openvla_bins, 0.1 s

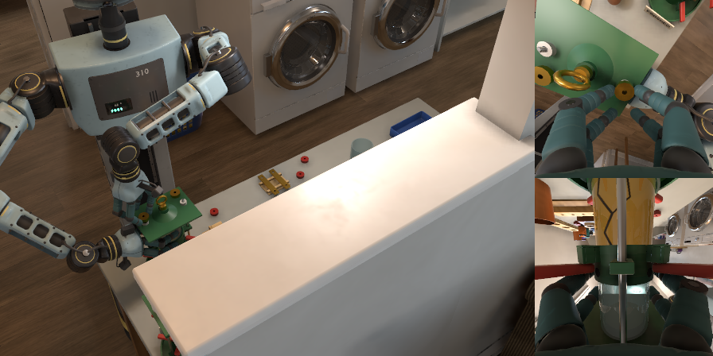R -258 133 1544, 81 -25 52, -56 -58 59, 68, tips 19 -42 131, 19 43 131, -19 38 131, -19 -38 131. L -316 85 1469, 2 70 71, -47 63 -62, 22, tips 19 20 131, 19 -19 131, -19 -17 130, -19 17 131. Base. Camera 1343, -2 -70 -71

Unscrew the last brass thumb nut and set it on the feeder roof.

128 128 128 128 128 128 122 128 128 128 128 128 128 128 128 128 128 128 128 127 131 126 127 98 98 11 128 125 127 128 131 127 128 132 126 128 124 126 128 128 128
